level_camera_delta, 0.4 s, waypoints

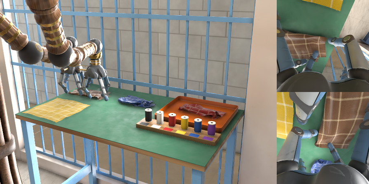R -256 618 1730, -3 100 -5, 87 5 49, 56, tips 0 -38 179, 146 0 157, 0 38 178, -145 0 159. L -411 618 1830, -3 100 -5, -87 -5 -49, 55, tips 0 38 179, 146 0 157, 0 -37 178, -146 0 158. Base. Camera 618, -1 33 94, 100 2 0

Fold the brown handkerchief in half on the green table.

R486501484500528499501t500499500i500500500m500500500r498500499 L513501519499527499501t500500500i499500500m500497501r501500500 B500500500
